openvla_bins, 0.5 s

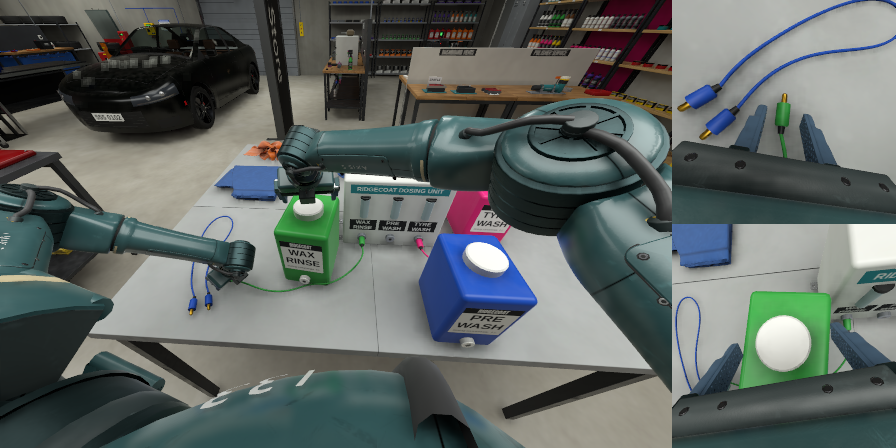R -67 -68 560, -5 22 97, 100 -7 7, 110. L -326 149 660, -53 36 76, 52 -57 63, 42. Base. Head 18 42. Camera 586, 0 -74 -67

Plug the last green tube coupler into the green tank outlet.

128 128 128 128 128 128 255 126 135 137 128 127 128 98 128 128 128 128 128
